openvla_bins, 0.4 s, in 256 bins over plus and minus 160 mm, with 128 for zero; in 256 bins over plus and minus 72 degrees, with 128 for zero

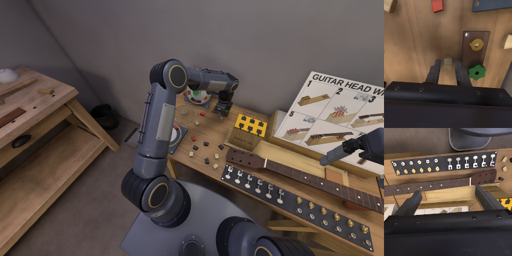R 382 102 325, 0 57 82, -90 -36 25, 110. L 165 -74 802, 0 57 82, 52 -70 49, 30. Base. Camera 648, 0 -57 -82

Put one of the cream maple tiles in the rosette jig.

128 128 128 128 128 128 255 129 134 136 128 129 129 0 128 128 128
